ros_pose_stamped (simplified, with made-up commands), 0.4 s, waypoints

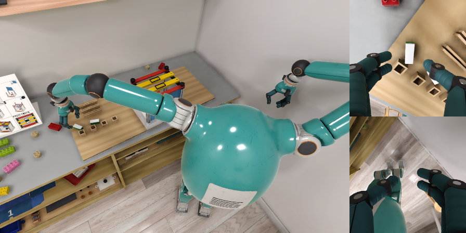R 298 -242 265, 3 1 -100, -6 -100 -1, 31, tips 0 -25 145, 12 23 147, -12 23 147. L 91 812 88, 0 0 -100, 98 -21 0, 52, tips 0 35 145, 12 -34 147, -12 -34 147. Base. Camera -464 236 1001, 61 3 -79, 15 -99 8
right_pose: {position: {x: 0.2980, y: -0.2416, z: 0.2646}, orientation: {x: -0.999, y: 0.031, z: -0.013, w: 0.006}}
right_gripper: {position: 0.0308}
right_thumb: {thumb_x: 0.0000, thumb_y: -0.0245, thumb_z: 0.1452}
right_index: {index_x: 0.0115, index_y: 0.0234, index_z: 0.1466}
right_middle: {middle_x: -0.0115, middle_y: 0.0234, middle_z: 0.1466}
left_pose: {position: {x: 0.0906, y: 0.8117, z: 0.0878}, orientation: {x: -0.778, y: -0.628, z: 0.000, w: 0.002}}
left_gripper: {position: 0.0519}
left_thumb: {thumb_x: 0.0000, thumb_y: 0.0348, thumb_z: 0.1451}
left_index: {index_x: 0.0115, index_y: -0.0341, index_z: 0.1467}
left_middle: {middle_x: -0.0115, middle_y: -0.0342, middle_z: 0.1465}
base: {forward: 0.0000, left: 0.0000, turn_left: 0.000}

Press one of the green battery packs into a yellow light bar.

right_pose: {position: {x: 0.2976, y: -0.2418, z: 0.2646}, orientation: {x: -0.999, y: 0.031, z: -0.013, w: 0.006}}
right_gripper: {position: 0.0305}
right_thumb: {thumb_x: 0.0000, thumb_y: -0.0238, thumb_z: 0.1452}
right_index: {index_x: 0.0115, index_y: 0.0228, index_z: 0.1463}
right_middle: {middle_x: -0.0115, middle_y: 0.0229, middle_z: 0.1459}
left_pose: {position: {x: 0.0904, y: 0.8125, z: 0.0777}, orientation: {x: -0.778, y: -0.628, z: -0.002, w: 0.002}}
left_gripper: {position: 0.0523}
left_thumb: {thumb_x: 0.0000, thumb_y: 0.0351, thumb_z: 0.1452}
left_index: {index_x: 0.0115, index_y: -0.0347, index_z: 0.1467}
left_middle: {middle_x: -0.0115, middle_y: -0.0343, middle_z: 0.1466}
